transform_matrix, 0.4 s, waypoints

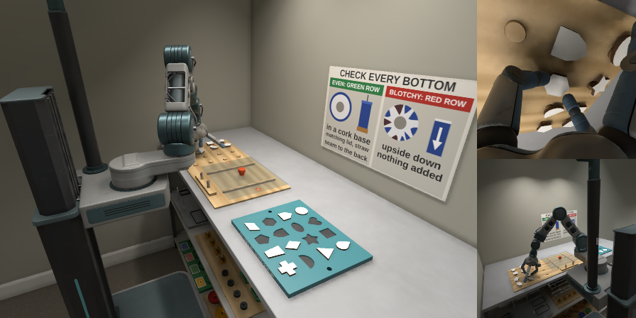R 419 383 38, 18 30 -94, 47 81 35, 36, tips 0 -27 157, 124 0 138, 0 28 158, -124 0 138. Base. Camera 25 -924 558, 39 83 -40, 90 -43 -1
matrix: -0.863 0.472 0.180 0.419 0.505 0.808 0.304 0.383 -0.001 0.353 -0.936 0.038; gripper: 0.036; thumb: 0.000 -0.027 0.157; index: 0.124 0.000 0.138; middle: 0.000 0.028 0.158; ring: -0.124 0.000 0.138
base: 0.000 0.000 0.000

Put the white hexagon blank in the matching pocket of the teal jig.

matrix: -0.865 0.468 0.181 0.419 0.502 0.809 0.305 0.382 -0.004 0.355 -0.935 0.038; gripper: 0.026; thumb: 0.000 -0.022 0.157; index: 0.123 0.000 0.139; middle: 0.000 0.023 0.158; ring: -0.123 0.000 0.139
